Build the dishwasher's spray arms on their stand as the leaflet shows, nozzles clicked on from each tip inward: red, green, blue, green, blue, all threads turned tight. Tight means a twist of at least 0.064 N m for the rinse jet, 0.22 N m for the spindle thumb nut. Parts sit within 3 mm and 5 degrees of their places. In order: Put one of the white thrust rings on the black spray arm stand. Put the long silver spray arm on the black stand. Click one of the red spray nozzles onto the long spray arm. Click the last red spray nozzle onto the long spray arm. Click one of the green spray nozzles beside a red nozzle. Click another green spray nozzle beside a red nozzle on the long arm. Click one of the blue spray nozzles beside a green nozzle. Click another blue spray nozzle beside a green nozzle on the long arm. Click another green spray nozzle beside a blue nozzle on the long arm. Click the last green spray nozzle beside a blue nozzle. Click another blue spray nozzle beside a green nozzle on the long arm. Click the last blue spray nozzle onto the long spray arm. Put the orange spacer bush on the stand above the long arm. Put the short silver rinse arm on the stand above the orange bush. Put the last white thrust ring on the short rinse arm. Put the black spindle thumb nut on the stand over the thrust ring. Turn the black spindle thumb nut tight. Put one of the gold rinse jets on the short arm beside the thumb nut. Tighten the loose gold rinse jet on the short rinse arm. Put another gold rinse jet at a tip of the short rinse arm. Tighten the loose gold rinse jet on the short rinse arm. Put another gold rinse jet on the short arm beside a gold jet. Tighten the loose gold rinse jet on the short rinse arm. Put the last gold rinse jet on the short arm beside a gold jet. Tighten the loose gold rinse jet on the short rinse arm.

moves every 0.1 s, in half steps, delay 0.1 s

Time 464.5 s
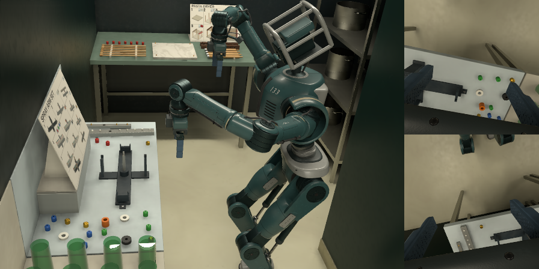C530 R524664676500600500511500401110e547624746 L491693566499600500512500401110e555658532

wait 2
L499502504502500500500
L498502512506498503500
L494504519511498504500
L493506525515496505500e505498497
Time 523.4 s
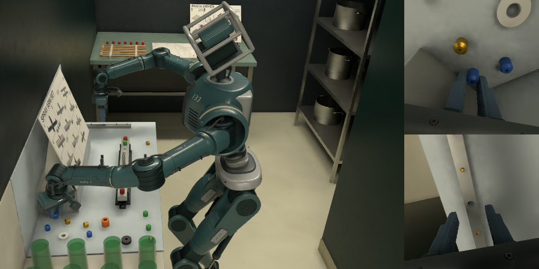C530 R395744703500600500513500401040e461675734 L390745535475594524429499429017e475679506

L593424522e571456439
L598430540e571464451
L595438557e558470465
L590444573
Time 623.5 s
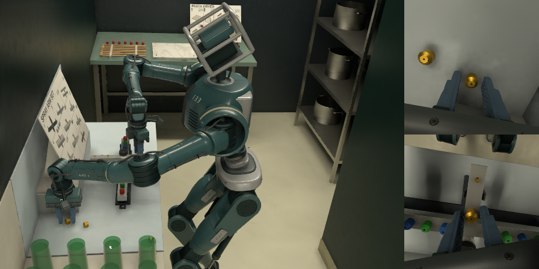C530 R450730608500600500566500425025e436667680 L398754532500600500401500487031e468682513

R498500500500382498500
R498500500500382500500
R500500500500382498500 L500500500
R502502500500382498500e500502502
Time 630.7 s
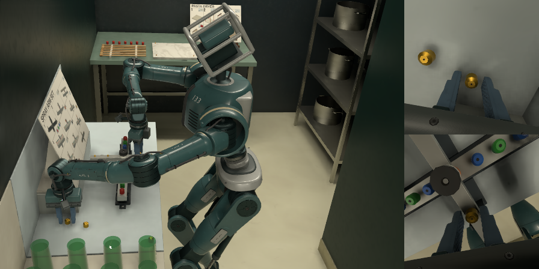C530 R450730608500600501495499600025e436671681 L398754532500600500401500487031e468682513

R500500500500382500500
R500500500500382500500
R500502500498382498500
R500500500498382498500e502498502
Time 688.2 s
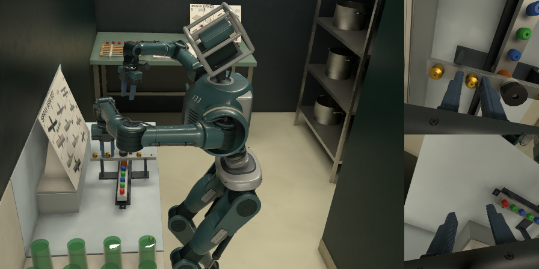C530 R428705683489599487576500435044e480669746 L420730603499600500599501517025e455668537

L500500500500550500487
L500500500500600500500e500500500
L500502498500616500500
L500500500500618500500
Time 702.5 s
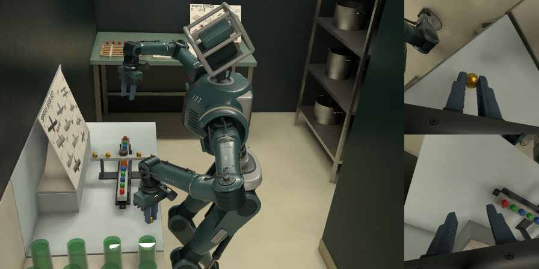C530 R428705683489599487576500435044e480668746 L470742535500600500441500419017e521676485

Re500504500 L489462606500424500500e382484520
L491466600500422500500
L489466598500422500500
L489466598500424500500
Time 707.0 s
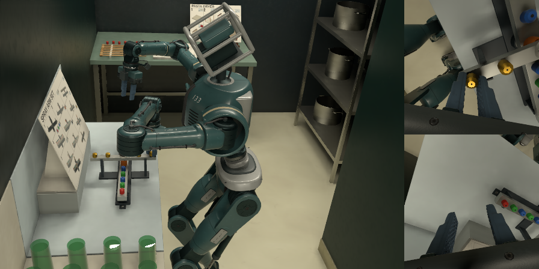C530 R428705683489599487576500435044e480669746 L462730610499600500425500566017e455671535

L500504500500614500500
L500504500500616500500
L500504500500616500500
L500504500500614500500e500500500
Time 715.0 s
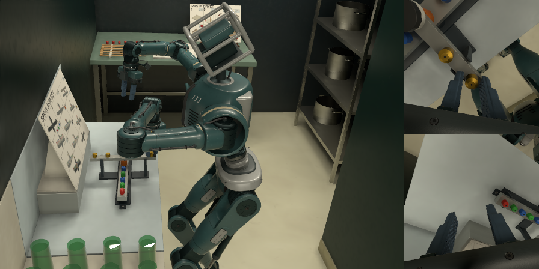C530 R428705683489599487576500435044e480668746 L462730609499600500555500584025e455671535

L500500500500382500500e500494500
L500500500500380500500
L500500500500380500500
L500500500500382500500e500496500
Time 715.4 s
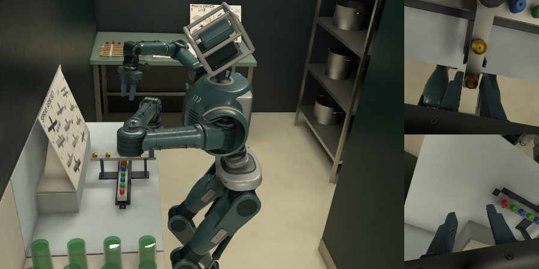C530 R428705683489599487576500435044e480668746 L462730609499600500469499595025e455671535

L500500500500382500500
L500500500500382500500
L500500500500382498500
L500500500500380498500e501492496
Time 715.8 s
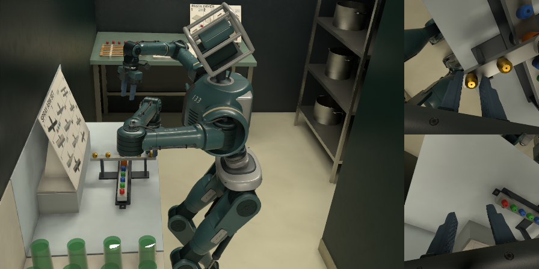C530 R428705683489599487576500435044e480669746 L462730610499600500407499536025e455670535

L500500500500380500500
L500500500500382500500
L500500500500382500500
L500500500500380500500
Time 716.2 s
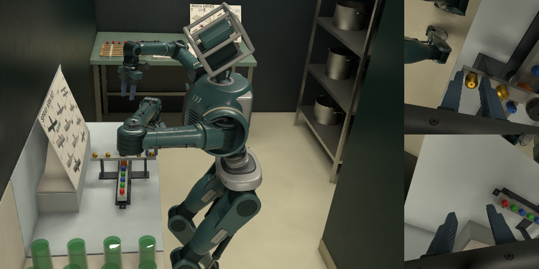C530 R428705683489599487576500435044e480669746 L462730609499600501414499449025e455669535

L500500500500380500500
L500500500500382500500e500494500
L500500500500382500500
L500500500500382500500
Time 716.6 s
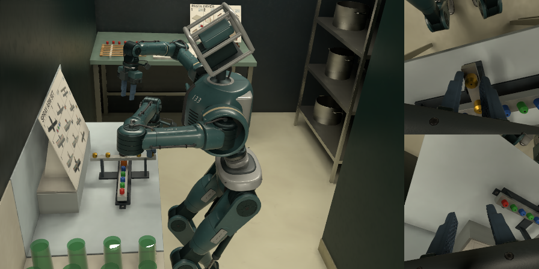C530 R428705683489599487576500435044e480668746 L462730609499600500486500401025e455669535

L500500500502382498500e502494498
L500500500502380500500
L500500500500380500500
L500500500500390498500
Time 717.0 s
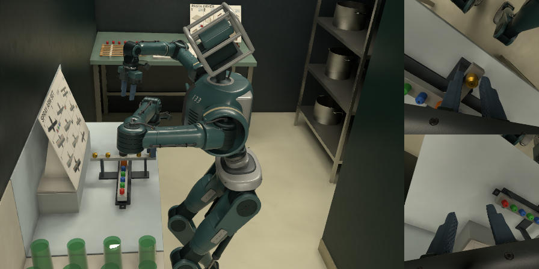C530 R428705683489599487576500435044e480669746 L462730609499600501569501427025e455668535

L500500500500432498500
L500500500500476500500
hold
hold
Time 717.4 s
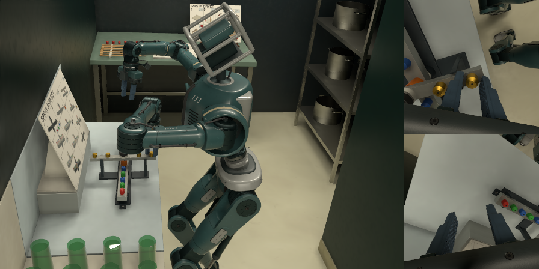C530 R428705683489599487576500435044e480669746 L462730610499600501592501462025e455668535

L500500500500550500488
L500500500500600500500e500498500
L500500500500616500500
L500500500500618502500
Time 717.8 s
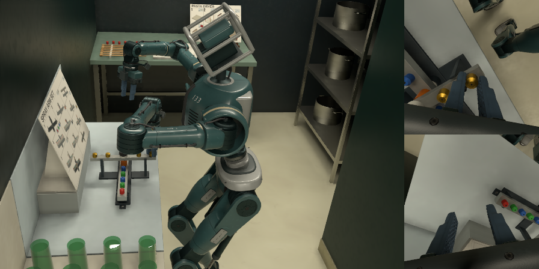C530 R428705683489599487576500435044e480669746 L462730610499600501564501424017e455668535

L500500500500620502500
L500500500500618500494
L500500500500618500500e500500500
L500500500500618500500
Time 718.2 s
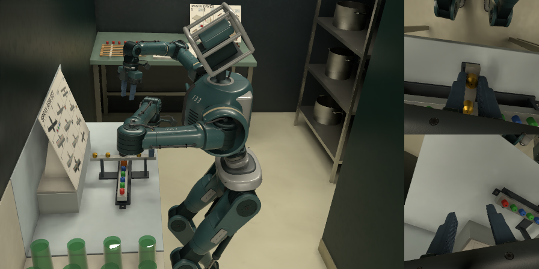C530 R428705683489599487576500435044e480668746 L462730609499600501481500402017e455669535

L500500500500620500500
L500500500500620500500
L500500500500618500500e500498500
L500500500500618500500
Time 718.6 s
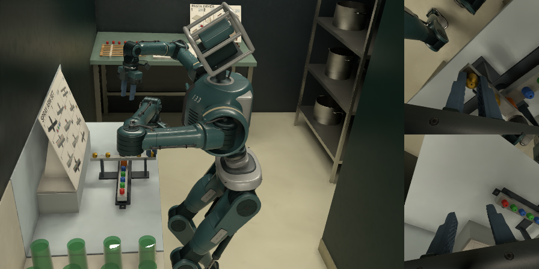C530 R428705683489599487576500435044e480669746 L462730609499600501411500454017e455670535

L500502500500620500500
L500502500500618500500
L500502500502618500500e502500502
L500502500502620500500
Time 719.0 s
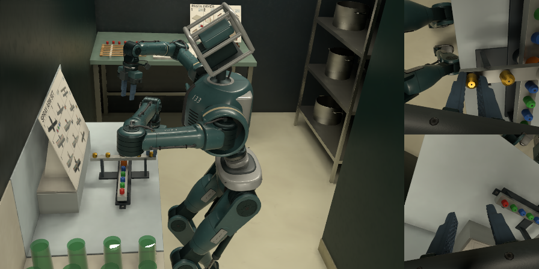C530 R428705683489599487576500435044e480669746 L462730609499600500408499540017e455670535

L500502500500620502500
L500502500500618502500
L500502500500618500500e500498502
L500502500500618500500
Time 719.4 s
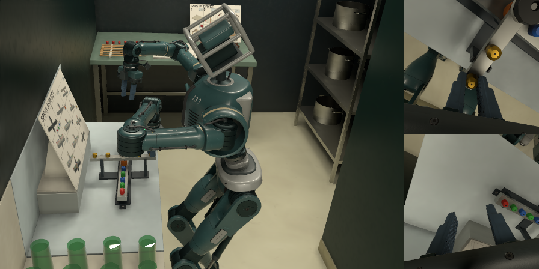C530 R428705683489599487576500435044e480669746 L462730609499600500474499596017e455670535

L500502500500618500500
L500502500500620500500
L500502500500620500500
L500502500500618500500e500496500
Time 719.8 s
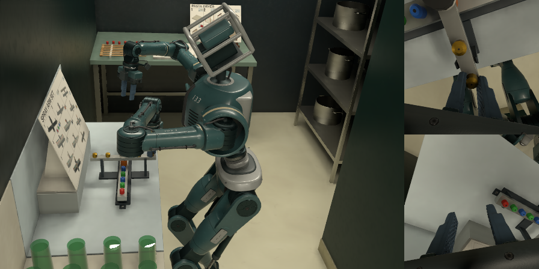C530 R428705683489599487576500435044e480669746 L462730609499600500559500581017e455671535

L500502500500618500500
L500502500500610500500
L500502500500570500500
hold
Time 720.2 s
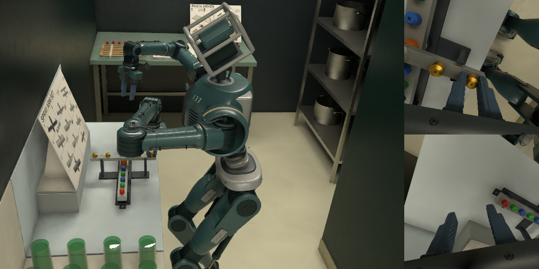C530 R428705683489599487576500435044e480669746 L462731610499600500599501512017e455671535

hold
hold
L500502500500450500510
L500500500500402500508
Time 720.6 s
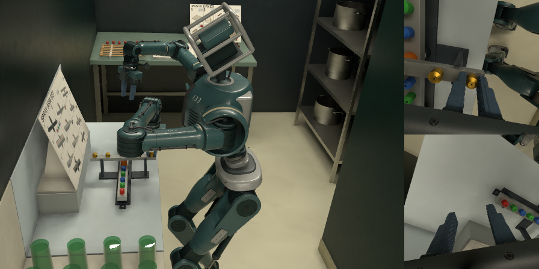C530 R428705683489599487576500435044e480669746 L462731610499600500599501512017e455671535

L500500500500384500500e500498500
L500500500500382500500
L500500500500384500500
L498500500500384500500e500496498
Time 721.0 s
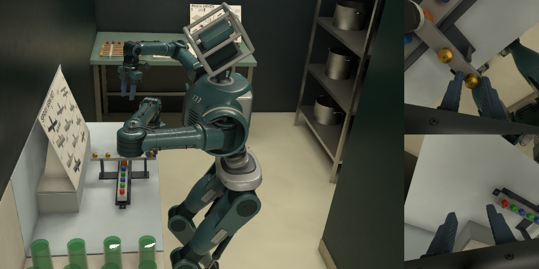C530 R428705683489599487576500435044e480669746 L462731609499600500556500583025e455671535

L498500500500384500500
L500500500500384500500
L500500500500382500500e500494498
L500500500500382500500
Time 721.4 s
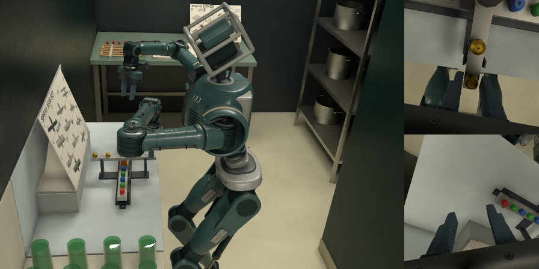C530 R428705683489599487576500435044e480669746 L462731610499600501472499596025e455671535

L500500500500384500500
L500500500500384500500
L500500500500384500500
L500500500500384498500e500496498
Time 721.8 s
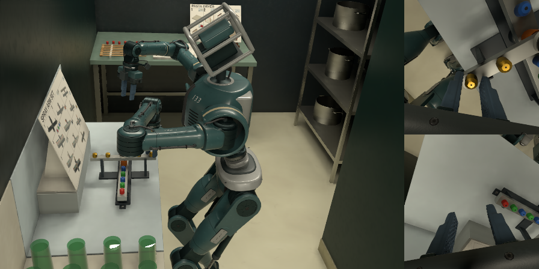C530 R428705683489599487576500435044e480669746 L462731609499600501408499539025e455671535

L500500500500384498500
L500500500500384500500
L502500500500384500500
L500500500500384500500e500492498
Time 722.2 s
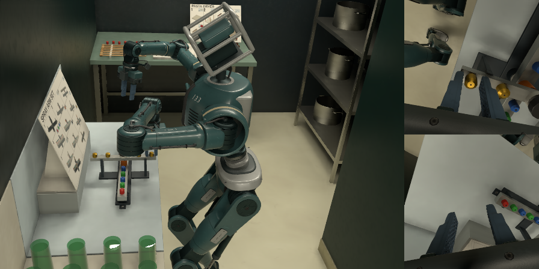C530 R428705683489599487576500435044e480668746 L462731609499600501411499455025e455670535

L500500500500384500500
L500498500500382498500
L500498500500382498500
L500500500500384500500
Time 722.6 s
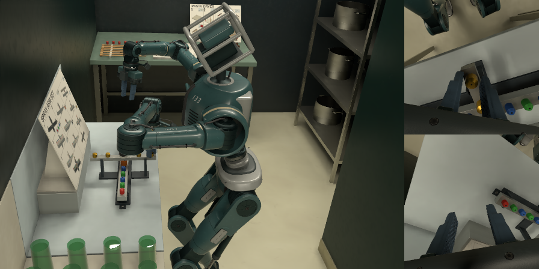C530 R428705683489599487576500435044e480669746 L462730609499600501478500402025e455669535

L500502500500384500500e500494500
L500500500500384500500
L500500500500384500500
L500500500500392500500
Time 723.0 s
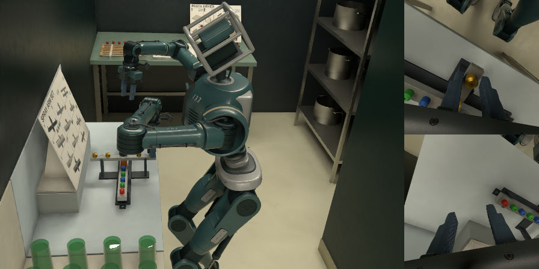C530 R428705683489599487576500435044e480668746 L462730609499600500561501421025e455669535

L500500500500432500500
L500500500500476500500e500496498
hold
L500500500500500500500
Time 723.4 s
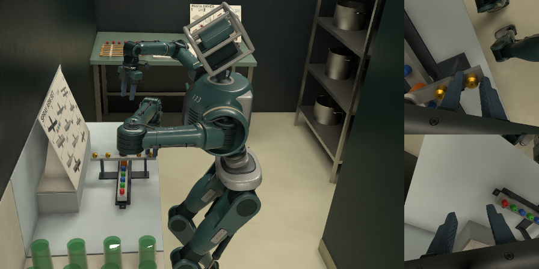C530 R428705683489599487576500435044e480669746 L462731609499600501588501452025e455668535

hold
L500500500500508500487
L500500500500546500500
L500500500500588500500
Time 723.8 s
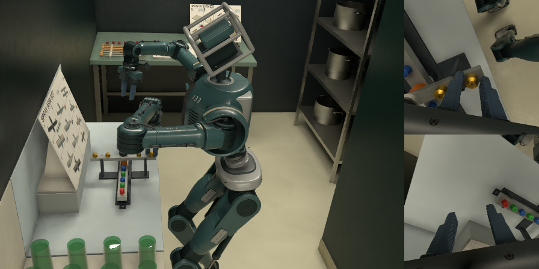C530 R428705683489599487576500435044e480668746 L462731609499600501584501446025e455668535

L500500500500606500500e500502500
L500500500500610500500
L500500500500610500500
L500500500500610500500e500498500
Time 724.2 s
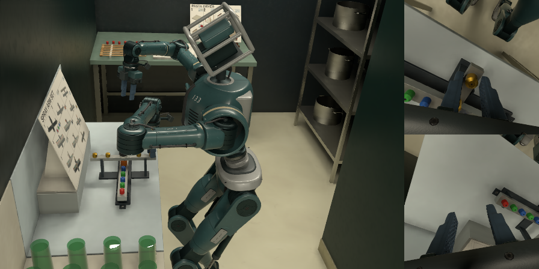C530 R428705683489599487576500435044e480668746 L462731609499600501521501402018e455669535

L500500500500610500500
L500500500500610500500
L500500500500610500500
L500500500500610500500
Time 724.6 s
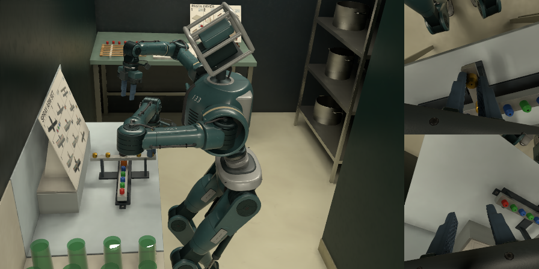C530 R428705683489599487576500435044e480668746 L462731610499600500442500418017e455670535

L500500500500610500500e500498500
L500500500502610500500
L500500500502610500500
L500502500500610502500
